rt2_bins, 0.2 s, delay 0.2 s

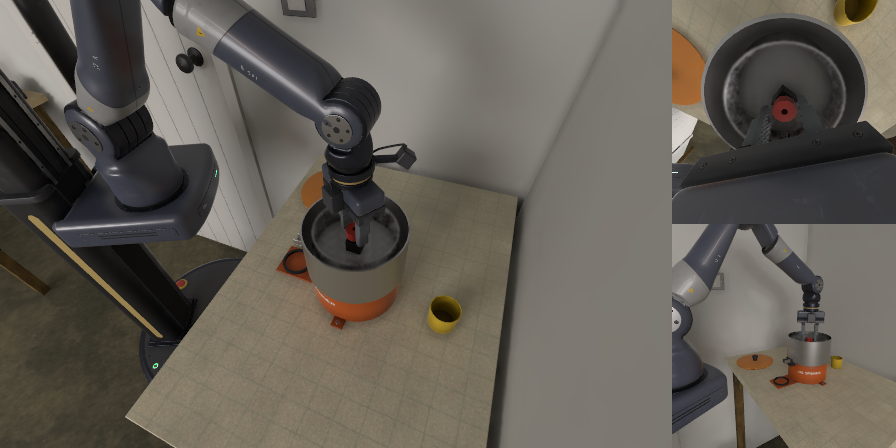R 511 -210 174, 1 0 -100, 46 -89 1, 40. Camera 493 -596 621, -2 67 -74, 100 -4 -6

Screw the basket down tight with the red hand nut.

0 128 128 128 127 129 213 162
